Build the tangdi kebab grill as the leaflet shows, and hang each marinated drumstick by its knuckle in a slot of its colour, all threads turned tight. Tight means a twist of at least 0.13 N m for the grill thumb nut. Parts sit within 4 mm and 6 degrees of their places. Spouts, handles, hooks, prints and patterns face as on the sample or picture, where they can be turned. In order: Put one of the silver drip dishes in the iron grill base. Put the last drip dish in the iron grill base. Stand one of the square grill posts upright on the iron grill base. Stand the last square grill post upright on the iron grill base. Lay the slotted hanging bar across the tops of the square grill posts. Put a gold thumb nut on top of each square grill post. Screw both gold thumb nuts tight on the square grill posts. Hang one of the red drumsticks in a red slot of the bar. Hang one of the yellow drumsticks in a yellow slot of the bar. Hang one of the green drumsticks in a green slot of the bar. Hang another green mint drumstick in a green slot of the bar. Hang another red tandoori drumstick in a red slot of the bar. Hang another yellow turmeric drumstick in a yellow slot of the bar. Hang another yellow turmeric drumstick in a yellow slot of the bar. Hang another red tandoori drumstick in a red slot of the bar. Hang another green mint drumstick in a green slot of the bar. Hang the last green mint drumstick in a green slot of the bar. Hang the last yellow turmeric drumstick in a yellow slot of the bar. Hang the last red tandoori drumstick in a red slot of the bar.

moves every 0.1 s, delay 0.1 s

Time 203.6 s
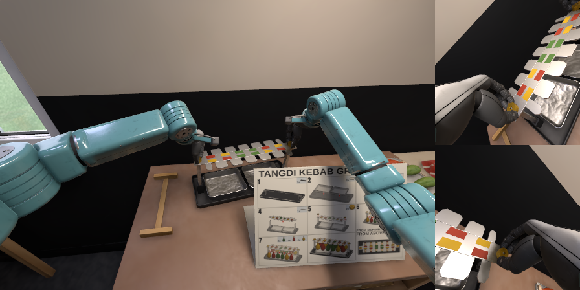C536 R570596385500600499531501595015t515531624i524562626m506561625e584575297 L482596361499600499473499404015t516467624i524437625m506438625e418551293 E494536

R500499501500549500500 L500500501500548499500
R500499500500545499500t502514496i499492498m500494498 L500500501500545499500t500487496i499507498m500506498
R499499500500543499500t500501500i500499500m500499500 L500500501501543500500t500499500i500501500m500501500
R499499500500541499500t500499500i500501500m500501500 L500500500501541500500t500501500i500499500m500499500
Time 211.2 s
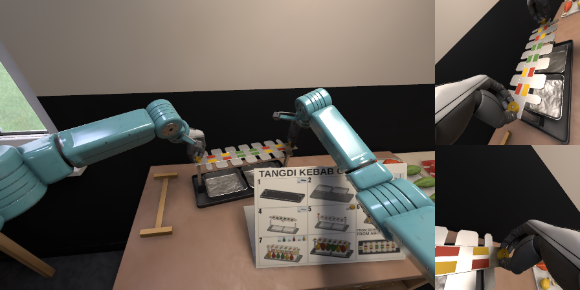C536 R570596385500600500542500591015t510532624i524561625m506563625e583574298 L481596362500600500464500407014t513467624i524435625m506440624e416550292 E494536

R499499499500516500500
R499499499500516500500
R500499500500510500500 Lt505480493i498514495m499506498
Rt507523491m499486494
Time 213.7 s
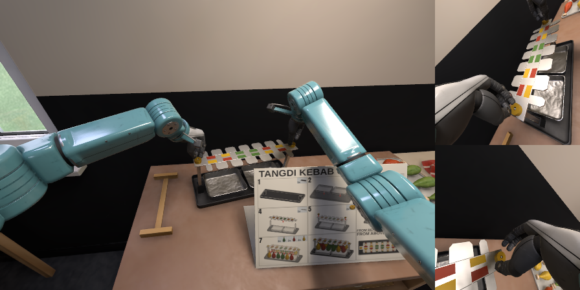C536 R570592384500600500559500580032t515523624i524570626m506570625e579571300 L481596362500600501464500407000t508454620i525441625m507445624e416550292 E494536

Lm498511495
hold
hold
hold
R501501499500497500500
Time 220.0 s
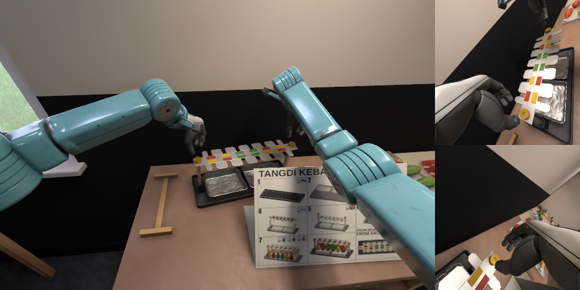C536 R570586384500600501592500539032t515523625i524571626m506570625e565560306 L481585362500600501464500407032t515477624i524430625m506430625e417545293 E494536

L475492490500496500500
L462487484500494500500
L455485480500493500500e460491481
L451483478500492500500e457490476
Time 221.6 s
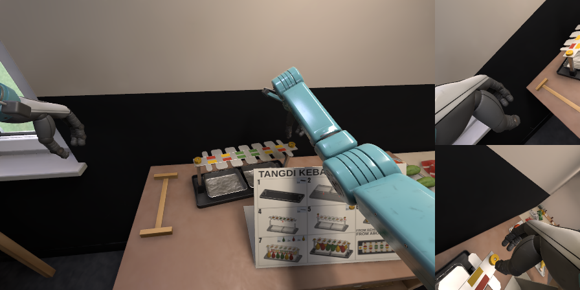C536 R570586385500600501592500539032t515523625i524571626m506570625e565560306 L407561329500600501504501400032t515477624i524430625m506430625e368538246 E494536

L471490488499495500500
R500500501 L485495494
hold
hold
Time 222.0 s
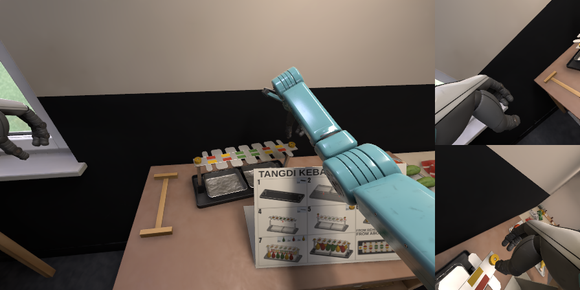C536 R570586385500600501592500539032t515523625i524571626m506570625e565559307 L397557325500600500509500400032t515477624i524430625m506430625e367538242 E494536

hold
Rt500499500i500502500
Rt500492501i498510502m499491494
Rt500479501i496523501m499478478
Rt500470499i494527499m500474459
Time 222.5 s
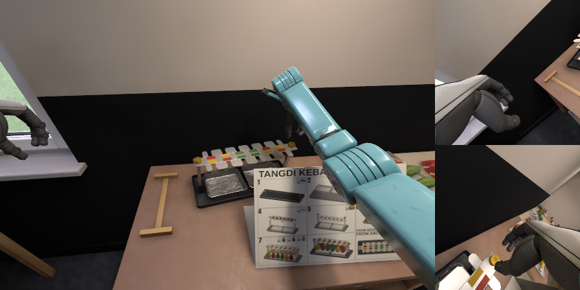C536 R570586385500600501592500539040t515516626i522581627m506560618e565559307 L397557325500600500509500400032t515477624i524430625m506430625e367538242 E494536

Rt501472497i495524496m500483460
Ri495514497m501495472
Ri497507498m501499490
Rm501500495
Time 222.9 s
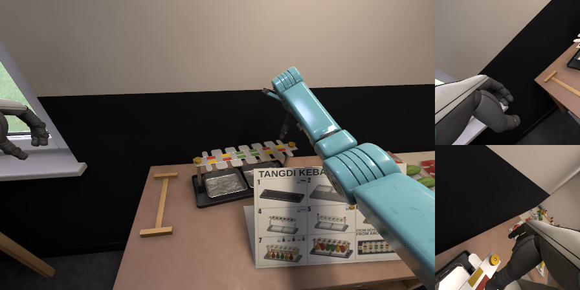C536 R570586385500600501592500539071t515489623i516606624m506543577e565559307 L397557325500600500509500400032t515477624i524430625m506430625e367538242 E494536

Rt500499500m500500497
B500498501
B498493503
B496486506
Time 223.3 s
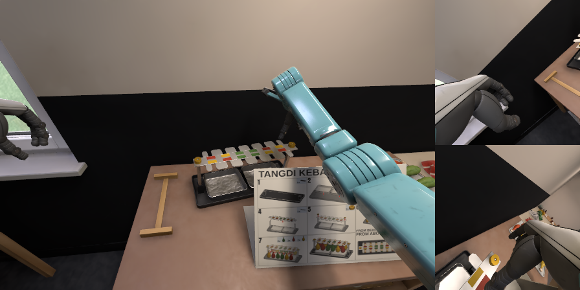C536 R570586385500600501592500539071t515487623i516604624m506543574e565559306 L397558325500600500509500400032t515477624i524430625m506430625e367538242 E494536

B494478509
B493471512
B492464515
B490458518
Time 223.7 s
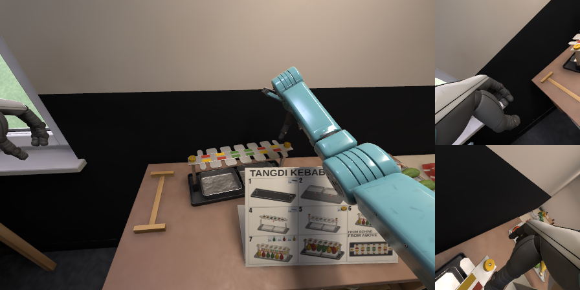C536 R570586385500600501592500539071t515488623i516604624m506543574e565559307 L397557325500600500509500400032t515477624i524430625m506430625e367538242 E494536

B488452520
B487447522
B487442524
B486438526
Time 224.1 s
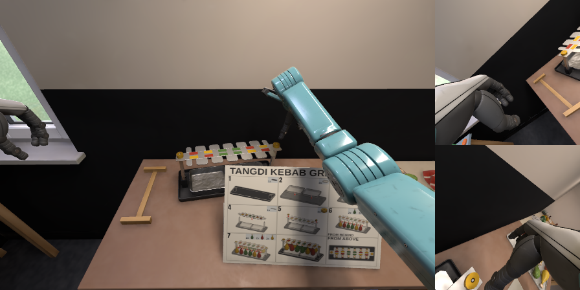C536 R570586385500600501592500539071t515488623i516604624m506543574e565559307 L397557325500600500509500400032t515477624i524430625m506430625e367538242 E494536

B485435528
B485433528
B485432529
B484431529
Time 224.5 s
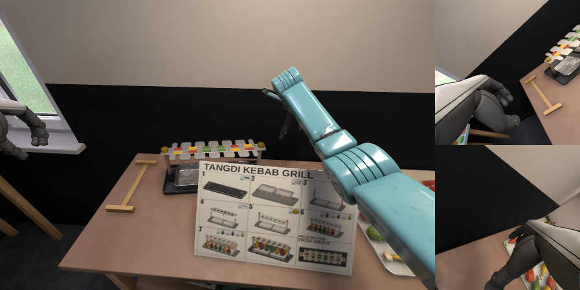C536 R570586385500600501592500539071t515488623i516604624m506543574e565559307 L397557325500600500509500400032t515477624i524430625m506430625e367538242 E494536

B484431529
B484432529
B485434528
B486437526
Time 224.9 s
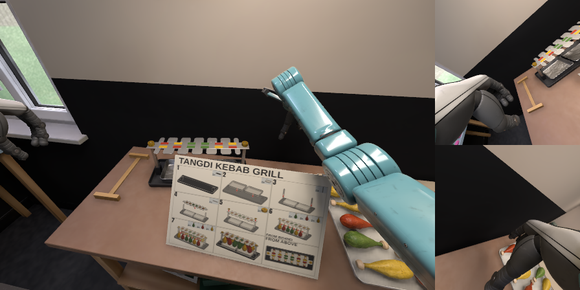C536 R570586385500600501592500539071t515488623i516604624m506543574e565559307 L397557325500600500509500400032t515477624i524430625m506430625e367538242 E494536

B486440525
B487444524
B488449522
B489455519
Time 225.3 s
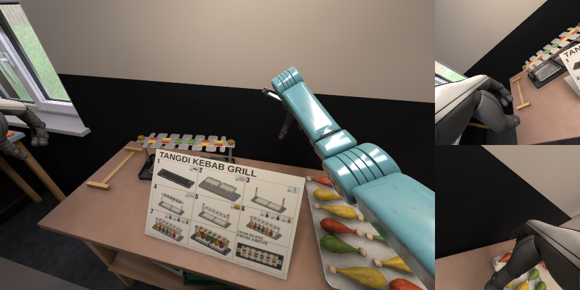C536 R570586385500600501592500539071t515488623i516604624m506543574e565559307 L397557325500600500509500400032t515477624i524430625m506430625e367538242 E494536

B491461516
B492467514
B494474511
B495482508
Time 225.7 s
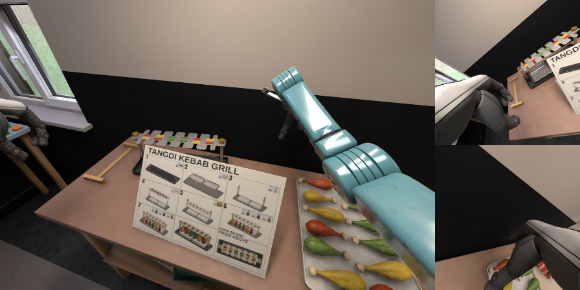C536 R570586385500600501592500539071t515488623i516604624m506543574e564559307 L397557325500600500509500400032t515477624i524430625m506430625e367538242 E494536

B497489505
hold
hold
R501501500t500501500i500498500
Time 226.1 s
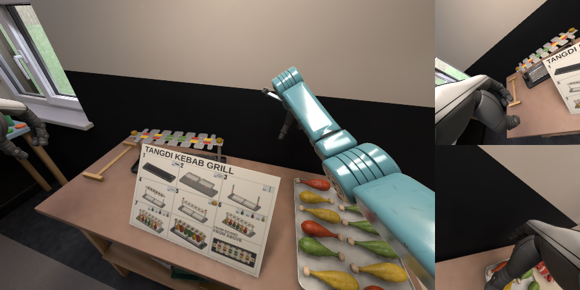C536 R570586385500600501592500539071t515488623i516604624m506543574e565559307 L397557325500600500509500400032t515477624i524430625m506430625e367538242 E494536

R509505495501496501500t500506501i500493501
R520510490502492503500t500511501i500488500
R532516484503488504500t500515501i500492499
R539519481503485504500t500514500
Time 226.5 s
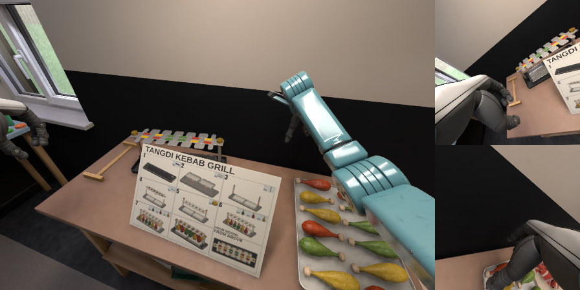C536 R577590381497600503588501548054t516498624i516590626m506543574e576569302 L397557325500600500509500400032t515477624i524430625m506430625e367538242 E494536

R543521478503484505500t500513500i500494499
R544521478504483505500t499513500i499489500
R544521478504483505500t500513500i500487500
R543521478504483505500t500511500i500487500
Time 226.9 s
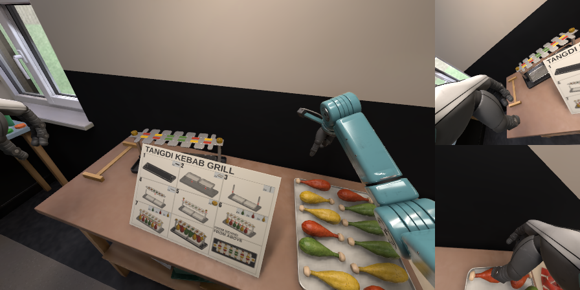C536 R595599372489599507573504568033t515514624i515581625m506543574e596582287 L397557325500600500509500400032t515477624i524430625m506430625e367538242 E494536

R543521478503483505500t501500500i500498500
R543521478503483505500t501508499i501491499m500500498
R543521478504483505500t500501500i500497500m500500501
R543521478504483505500t500503500i500496500m500500501
